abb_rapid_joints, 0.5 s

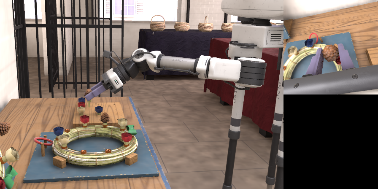R joints -59 98 87 109 125 50 -55, 896 -2 174, 82 -16 -55, -19 -98 1, 32. Torso joints 578. Base. Camera 1174 1117 482, -38 -89 -26, -92 39 2
MoveAbsJ [-58.9,97.5,86.6,108.5,125.0,49.9,-55.4], vmax, fine, tool0;
g_MoveTo 32.2;
Set_torso [577.6];
Set_base [0.0,0.0,0.0];

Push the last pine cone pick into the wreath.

MoveAbsJ [-63.9,96.8,87.7,94.7,109.6,39.7,-32.8], vmax, fine, tool0;
g_MoveTo 29.9;
Set_base [0.1,-0.1,0.0];
